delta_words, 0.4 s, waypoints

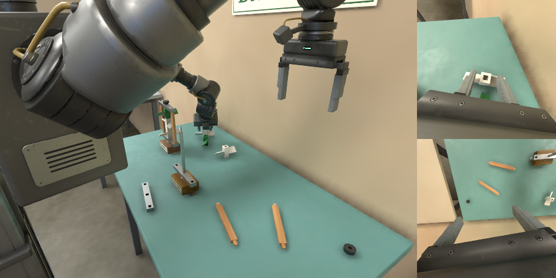R 208 154 514, 0 100 0, -64 0 77, 110. L -29 476 1125, -6 74 67, 100 1 8, 46. Base. Camera 531, -1 43 90, 100 2 0

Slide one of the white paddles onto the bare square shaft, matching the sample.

R right 0 L down 9 away 4 tipaway 0 close 12
